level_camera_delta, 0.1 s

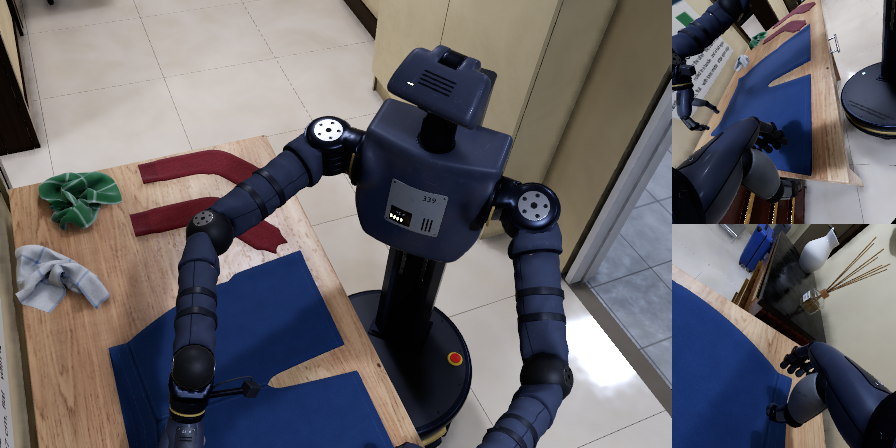R -192 1171 443, -20 98 -2, 7 -1 -100, 56, tips 15 11 124, 21 82 125, 4 82 125, -12 83 122, -27 85 109. L 211 1178 450, 0 100 0, 78 0 -62, 56, tips 15 -12 124, 21 -82 125, 4 -82 125, -12 -83 122, -27 -84 109. Base. Camera 2046, 5 74 67, 100 -6 0

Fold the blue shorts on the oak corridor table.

R489507493500495502499t500500500i500500500m500501500r500500500l500500500 L488508503500517500500t500501500i500500500m500501500r500500500l500499500 B500500500
